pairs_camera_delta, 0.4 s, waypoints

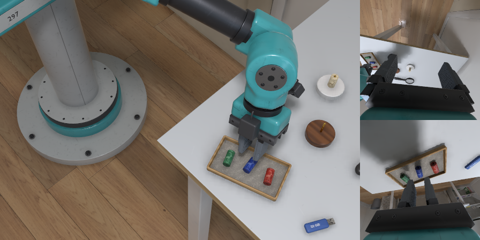R 140 52 892, -6 76 65, 79 43 -43, 22. L 175 -369 922, 2 52 86, 71 -61 36, 94. Camera 860, -2 -52 -86

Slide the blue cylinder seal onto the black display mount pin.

R: position x=+4 y=+28 z=+35 | L: position x=+0 y=+0 z=+0
